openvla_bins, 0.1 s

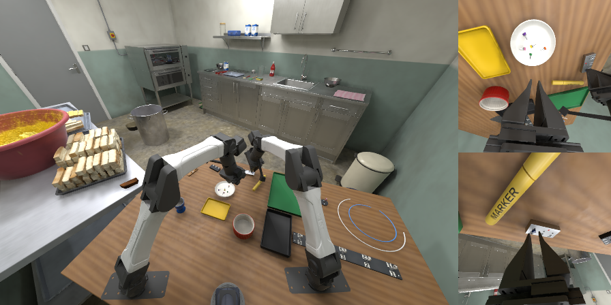R 138 106 879, -14 48 86, -95 19 -26, 16. L 0 132 726, 24 75 61, 65 -60 47, 12. Camera 1508, 0 -79 -62

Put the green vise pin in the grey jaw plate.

129 124 119 133 127 129 54 128 135 134 123 125 131 39
